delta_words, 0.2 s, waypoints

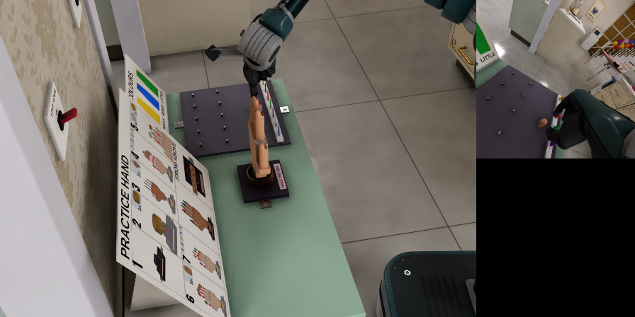R -11 826 1104, -1 100 0, -3 0 100, 13, tips 15 28 124, 15 67 125, 7 44 74, -10 40 66, -21 39 59. Base. Camera 905, -4 69 72, 100 6 0

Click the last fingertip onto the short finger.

R left 1 down 28 away 7 cw 4t501500500i500500500m500500500r500500500l500500500 B500500500
